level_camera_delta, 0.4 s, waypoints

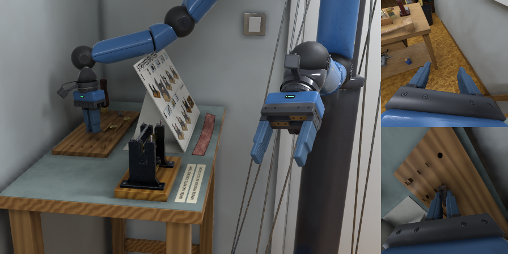R -303 467 1348, 9 99 -6, -81 11 57, 15. L 149 283 692, -36 57 -74, -82 18 54, 66. Base. Camera 514, 0 32 95, 100 -1 0

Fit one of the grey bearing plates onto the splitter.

R511449449500497500485 L501500500 B500500500
